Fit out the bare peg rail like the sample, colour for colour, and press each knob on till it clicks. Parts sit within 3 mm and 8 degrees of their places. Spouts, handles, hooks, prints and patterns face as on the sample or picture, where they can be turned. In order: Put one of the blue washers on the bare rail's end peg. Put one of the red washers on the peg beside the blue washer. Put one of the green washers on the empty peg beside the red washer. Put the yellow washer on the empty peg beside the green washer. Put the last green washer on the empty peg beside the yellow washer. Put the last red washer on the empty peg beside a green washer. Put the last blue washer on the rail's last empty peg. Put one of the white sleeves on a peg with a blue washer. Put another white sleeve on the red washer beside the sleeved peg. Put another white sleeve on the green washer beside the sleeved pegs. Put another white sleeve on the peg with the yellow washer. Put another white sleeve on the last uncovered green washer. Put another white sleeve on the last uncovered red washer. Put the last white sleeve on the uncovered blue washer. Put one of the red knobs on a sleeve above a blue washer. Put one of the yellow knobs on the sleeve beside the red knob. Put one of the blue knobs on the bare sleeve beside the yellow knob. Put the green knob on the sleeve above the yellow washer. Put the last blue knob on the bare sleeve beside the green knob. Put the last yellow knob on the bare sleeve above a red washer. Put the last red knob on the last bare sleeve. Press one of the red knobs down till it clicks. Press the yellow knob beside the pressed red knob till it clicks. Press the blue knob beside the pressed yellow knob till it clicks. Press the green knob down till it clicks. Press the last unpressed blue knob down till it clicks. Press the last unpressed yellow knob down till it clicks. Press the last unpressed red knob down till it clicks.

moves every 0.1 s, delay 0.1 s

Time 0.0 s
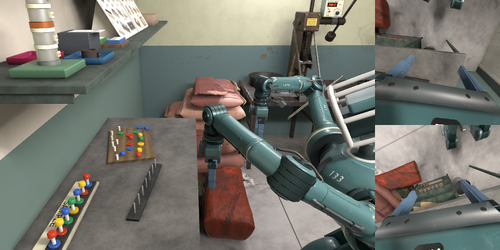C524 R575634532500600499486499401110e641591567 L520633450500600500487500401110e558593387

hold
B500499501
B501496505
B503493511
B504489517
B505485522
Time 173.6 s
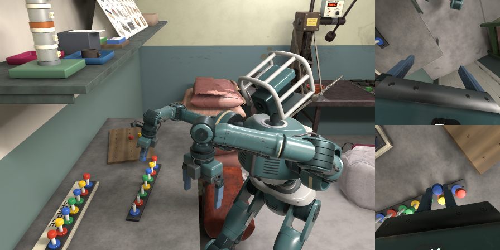C524 R448668535475596508529499596027e483634602 L510633423500600500570500429110e583594415

R506496443
R506495444
R506497445e478495449 Le499500500
R506501449e485487456
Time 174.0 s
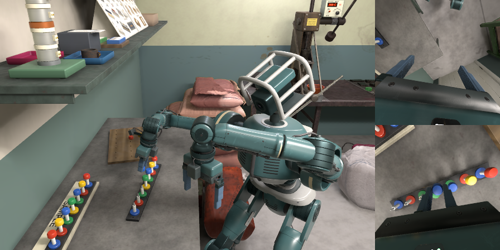C524 R451666510475597509529499596027e469636580 L510633423500600500570500429110e583594415

R505505456e491482465
R503510473
R500512490
R500509498
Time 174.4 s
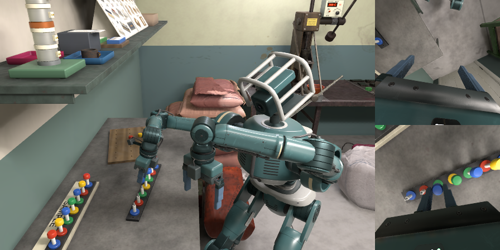C524 R452669495475597509529499596027e465631564 L511634423500600500570500429110e583595415

hold
hold
hold
R500502501
R501505501499500500500
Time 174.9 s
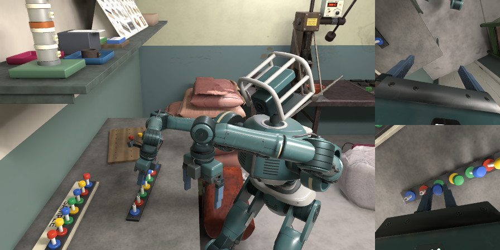C524 R452671495475597508529499596027e465631564 L510633423500600500570500429110e583594415

R501507501
R500507501
R500507501
R500506500
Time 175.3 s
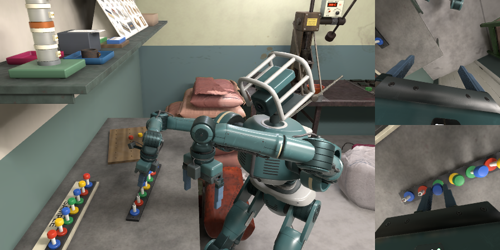C524 R453673495475597507529500596027e465632565 L510633423500600500570500429110e583594415

R500505500
R500505500
hold
hold
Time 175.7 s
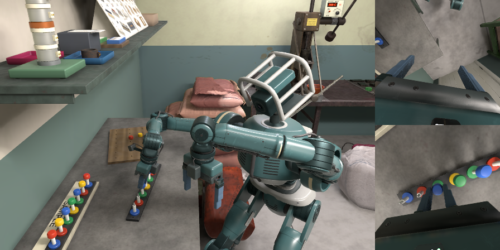C524 R453675495475597507529500596027e465633565 L510633423500600500570500429110e583594415

hold
R500500500
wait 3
R500502500500500500510
hold
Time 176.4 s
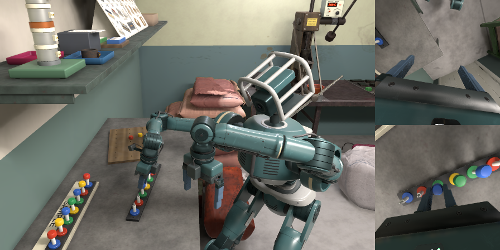C524 R453675495475597507529500596027e465633565 L510633423500600500570500429110e583594415

R500496500
R500487501
R499475505
R498467512500499500500e503486508
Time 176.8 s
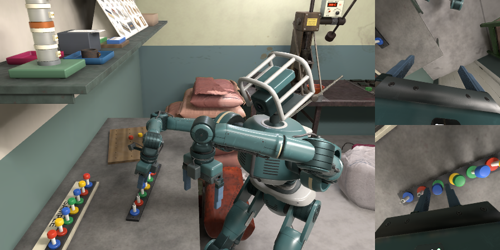C524 R453673495475597507529500596037e465633565 L510633423500600500570500429110e583594415

R495475528500499499500e508487526
R492488544500499497500e513497541
R490499552500498497500e517507547
R491503553499498497500e521510547
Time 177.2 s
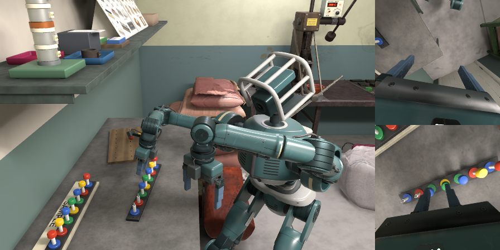C524 R450663507477597507527500596037e468629575 L511634423500600500570500429110e583595415

R491505553499498497500
R490504553500499497500
R490504553500499497500
R491504553500498497500
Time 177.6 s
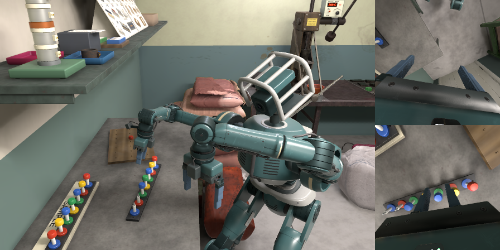C524 R446665530481598505525500597037e478633595 L510633423500600500570500429110e583594415

R491505553500498497500
R490504553500499497500
R490504553500499497500
R491504553500498497500
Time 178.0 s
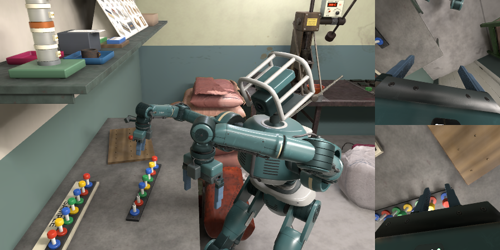C524 R442666550484599504522500597037e490637609 L510633423500600500570500429110e583594415

R491504553499498497500
R491504552499498497500
R491505553500498497500e519497512
R491505553500498497500e516491510
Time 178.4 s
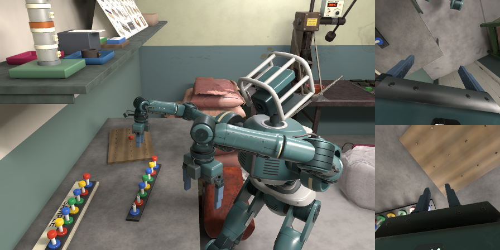C524 R438668575489599502520501598037e500639616 L510633423500600500570500429110e583594415

R491504552500498497500e513489507 Le500499500
R490504552500499497500
R490504553500499498500
R490504553500498498500
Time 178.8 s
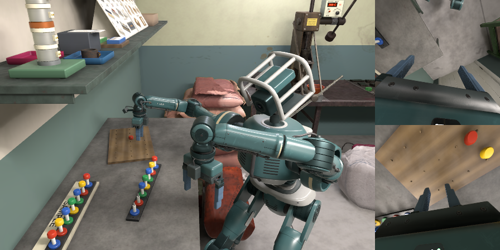C524 R433670598494600501517500598037e506635619 L510634423500600500570500429110e583594415

R491504553500498497500
R491504551500498497500
R491504548500498497500
R492505542e481502489
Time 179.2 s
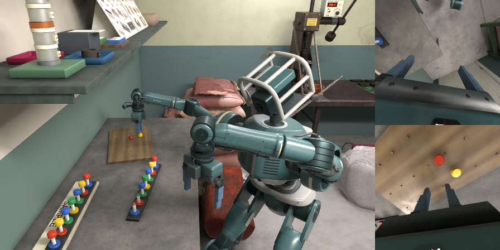C524 R429672621498600500515500599037e503634617 L510633423500600500570500429110e583594415

R495508527501499499500e487503493
R497511512
R498507503
R500503501500500500500
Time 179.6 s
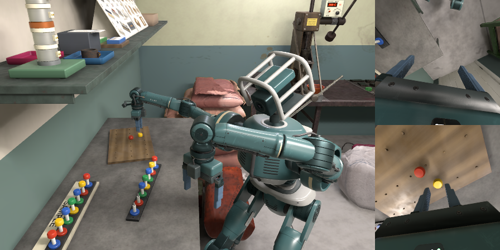C524 R427674634500600500513500599037e498634614 L510633423500600500570500429110e583594415

hold
hold
hold
hold
R499500499
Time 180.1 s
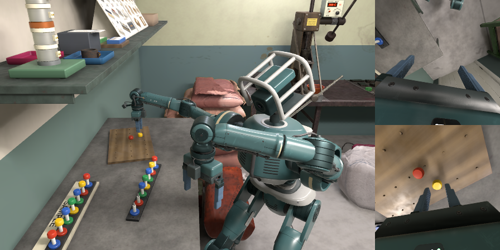C524 R427676634500600500513500599037e498634614 L510633423500600500570500429110e583594415

hold
R499500499
hold
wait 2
R502504500
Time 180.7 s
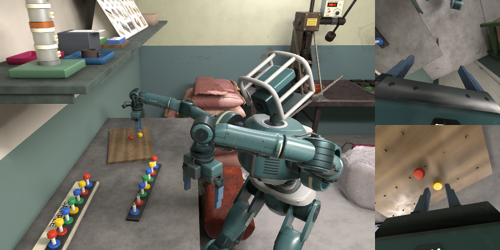C524 R426676634500600500513500599037e498634614 L510633423500600500570500429110e583594415

R503508500
R503514500
R502519500
R501517500
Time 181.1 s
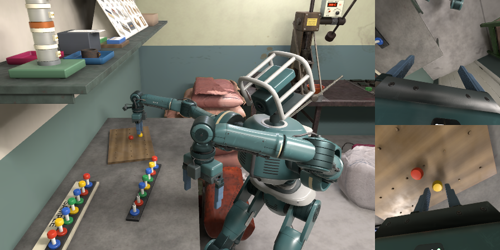C524 R427680634500600500513500599037e499635615 L510633423500600500570500429110e583594415

R500511500
R500504500
hold
R500500500500500500485
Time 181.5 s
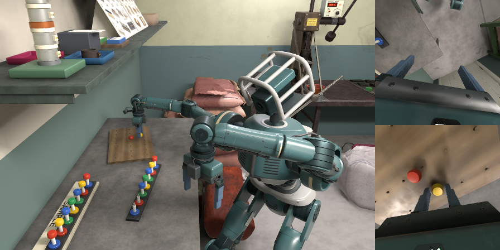C524 R427684634500600500513500599037e500635616 L510633423500600500570500429110e583594415

hold
hold
hold
R500499500
R501494499
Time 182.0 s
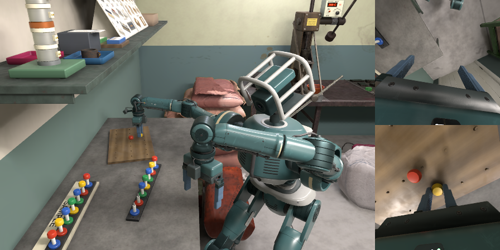C524 R427684634500600500513500599027e500635616 L510633423500600500570500429110e583594415

R501488497
R502482486
R504480474
R505486461
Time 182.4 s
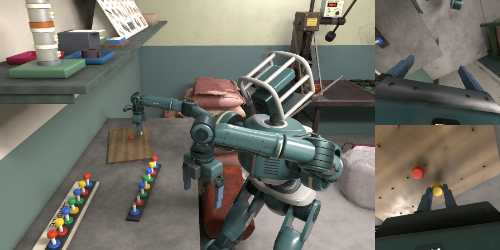C524 R428679631500600500513500599027e501634616 L510633423500600500570500429110e583594415

R506493451e507504504
R507496447
R508496447
R508496447
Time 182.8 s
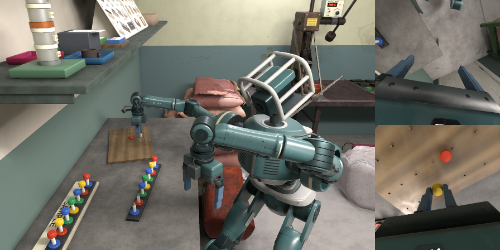C524 R431675612500600501513499599027e504635618 L510634423500600500570500429110e583594415

R507497448500500500500
R507497447
R507497447e487503493
R507496447e483504490
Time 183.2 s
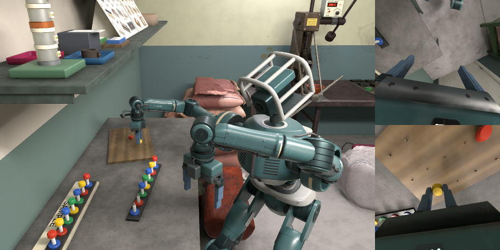C524 R434674592500600501513499599027e502635617 L510633423500600500570500429110e583594415

R507496447
R508497447
R507497448
R507496448
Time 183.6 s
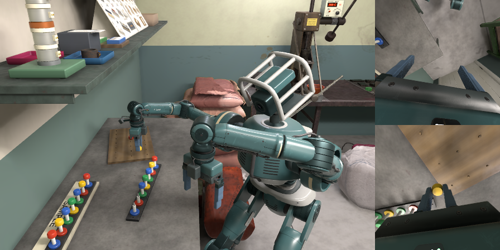C524 R437672569500600501513499599027e494635612 L510633423500600500570500429110e583594415

R507496448
R508496447
R508496447500500501500
R507497447
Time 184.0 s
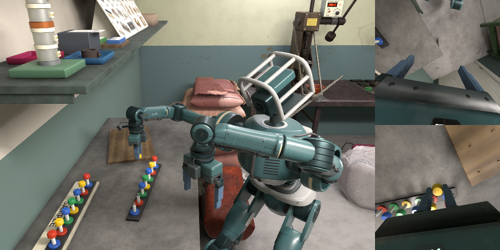C524 R441670544501600501513499599027e483635602 L510633423500600500570500429110e583594415

R507497448
R507496447499500500500
R507496447e480497461
R508496448e481496458
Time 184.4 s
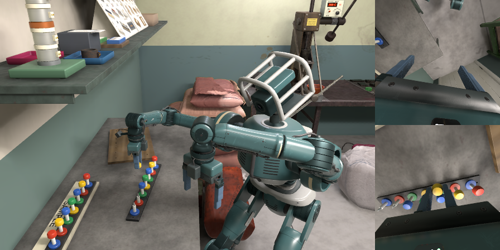C524 R445669521500600501513499599027e472636586 L510633423500600500570500429110e583594415

R508496448e484495457
R508497447
R507497449
R507502454
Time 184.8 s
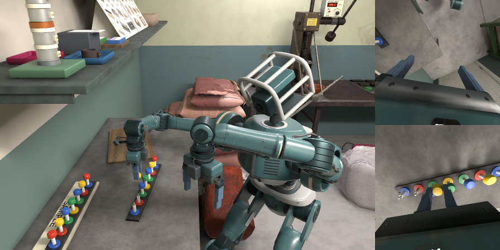C524 R448667498500600501513499599027e465634567 L510634423500600500570500429110e583594415

R505507462
R503511477
R501512490
R500508498
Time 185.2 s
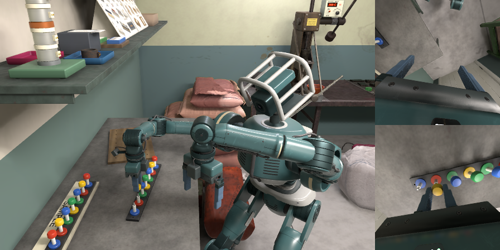C524 R451670482500600501513499599027e463634553 L510633423500600500570500429110e583594415

R500503500
hold
hold
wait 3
R501500501
